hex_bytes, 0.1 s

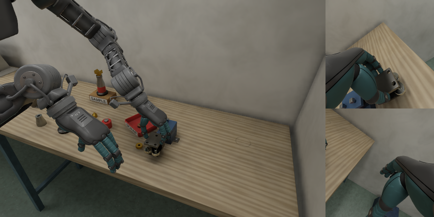R -165 397 383, 0 100 0, 92 0 -40, 96, tips 15 -12 123, 21 106 124, 4 106 125, -13 107 122. L -33 509 569, 0 100 -1, -93 1 37, 47, tips 15 -15 124, 24 -77 125, 6 -77 125, -10 -43 56. Base. Camera 597, 0 56 83, 100 1 0

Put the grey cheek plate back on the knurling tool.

8008008008008008000008008008008008008008008008008008008007FD7FF80C800800800A92800800800800800800800800800800800800800800800
